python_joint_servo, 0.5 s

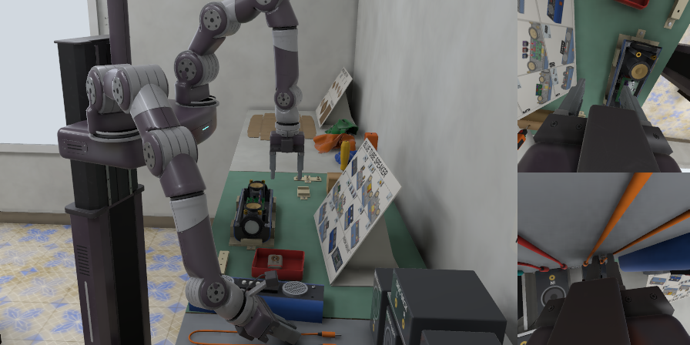R joints 32 81 36 42 87 50 27, 541 -286 18, 57 54 -61, -69 73 0, 14. L joints -1 30 22 122 0 5 -69, 349 185 188, 0 0 -100, -94 -35 0, 66. Torso joints 850. Base. Camera 845 -1172 697, -37 87 -33, 92 40 1
right.servo_j([0.556, 1.415, 0.622, 0.732, 1.525, 0.872, 0.479])
right.gripper.move(0.014)
left.servo_j([-0.012, 0.531, 0.392, 2.130, -0.005, 0.084, -1.196])
left.gripper.move(0.066)
torso.move(0.850)
base.move(0.000, 0.000, 0.000)

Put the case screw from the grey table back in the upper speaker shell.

right.servo_j([0.551, 1.419, 0.619, 0.729, 1.528, 0.872, 0.482])
